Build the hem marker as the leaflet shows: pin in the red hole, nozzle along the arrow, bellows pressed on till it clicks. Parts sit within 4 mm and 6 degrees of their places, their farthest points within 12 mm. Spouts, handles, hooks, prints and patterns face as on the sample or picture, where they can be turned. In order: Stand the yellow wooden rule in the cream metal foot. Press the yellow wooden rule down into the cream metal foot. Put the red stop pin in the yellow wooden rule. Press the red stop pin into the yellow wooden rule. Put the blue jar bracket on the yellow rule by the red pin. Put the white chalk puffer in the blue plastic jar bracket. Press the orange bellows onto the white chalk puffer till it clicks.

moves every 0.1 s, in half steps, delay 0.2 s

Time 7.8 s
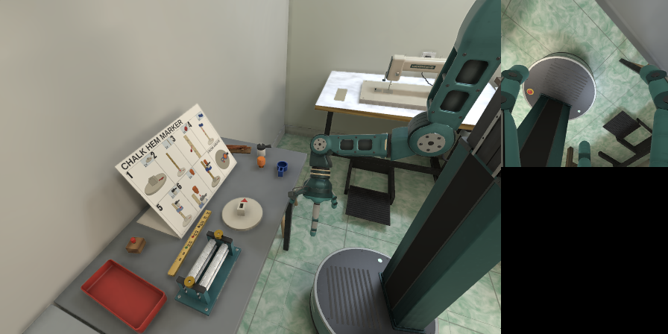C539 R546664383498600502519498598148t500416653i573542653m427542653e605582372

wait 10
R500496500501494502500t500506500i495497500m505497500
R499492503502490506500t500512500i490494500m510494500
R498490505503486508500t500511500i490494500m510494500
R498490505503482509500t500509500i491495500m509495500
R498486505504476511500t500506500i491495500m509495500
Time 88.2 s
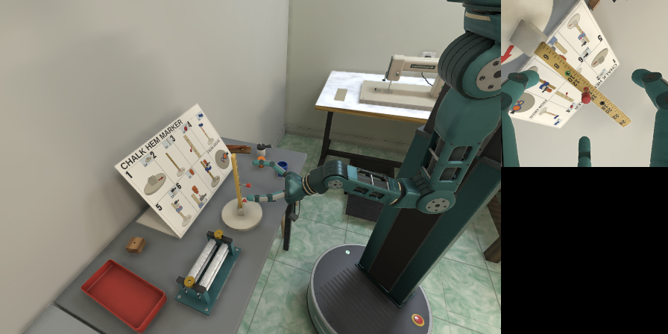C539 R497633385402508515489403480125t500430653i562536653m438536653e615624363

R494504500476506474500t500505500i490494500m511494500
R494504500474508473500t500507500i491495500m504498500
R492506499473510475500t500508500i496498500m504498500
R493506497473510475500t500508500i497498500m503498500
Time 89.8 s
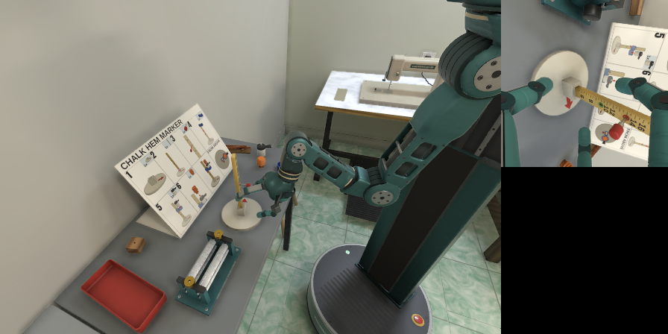C539 R494643379431570518454438564090t500446653i546526652m454526652e583621369

R499492480482532491500
R496488481484534492500
R492484482486534491500
R490480481491536490500
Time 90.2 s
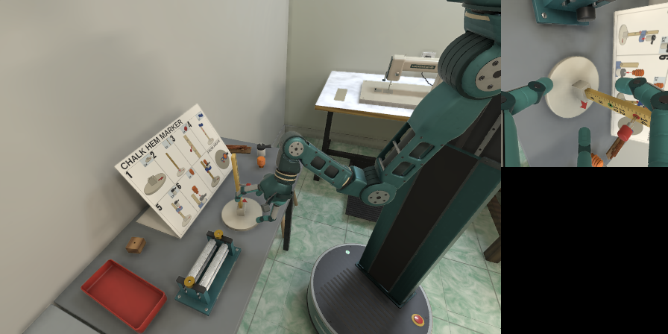C539 R494642375441577523466451580090t500446653i546526652m454526652e579620368

R485476484495536492500
R482476485499538491500
R482476485503538493500
R482474485507536494500
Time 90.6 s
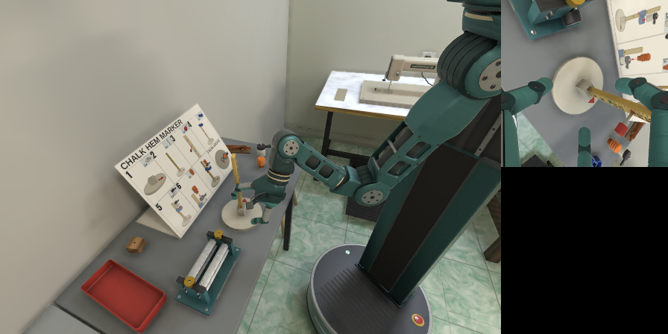C539 R492638372453582532486458589090t500446653i546526652m454526652e572617366

R483478489512536496500
R484480492516534498500
R486484492517534500500
R487486495519532501500
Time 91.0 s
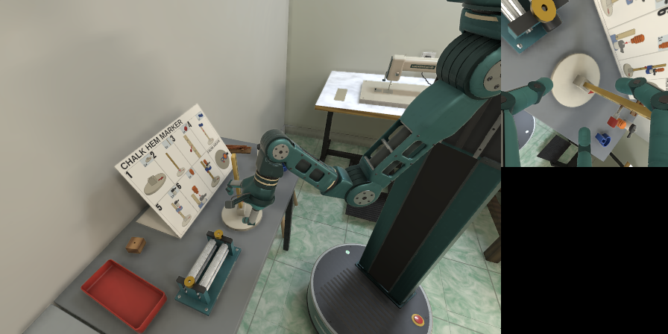C539 R489633370467582548508452587090t500446653i546526652m454526652e564613361

R487490495523530500500
R486490497525528501500
R489492496527526502500
R490494498529526503500
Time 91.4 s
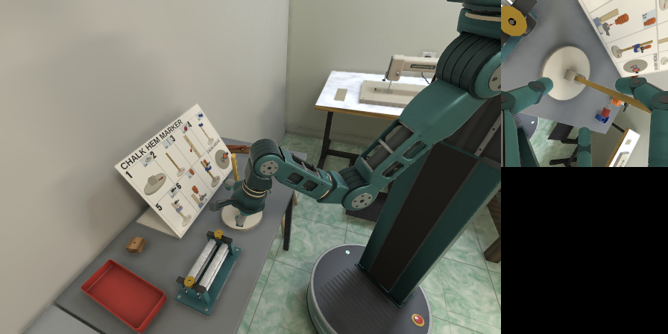C539 R487630369480573565526440575090t500446653i546526652m454526652e559609355

R493494497529522503500
R493496497525516503500
R494498498518510503500
R496500500513508501500
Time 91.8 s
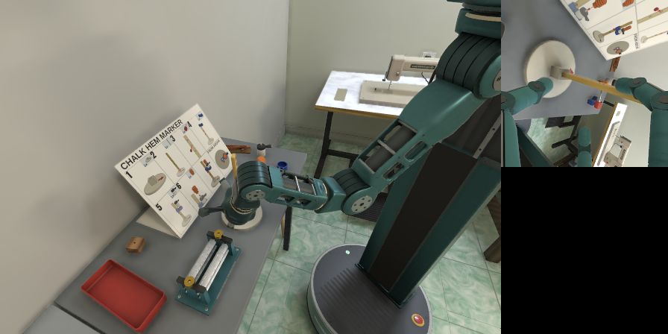C539 R485629369492558581539427556090t500446653i546526652m454526652e555606349

R497500501506504500500
hold
R502500501500500500500
hold
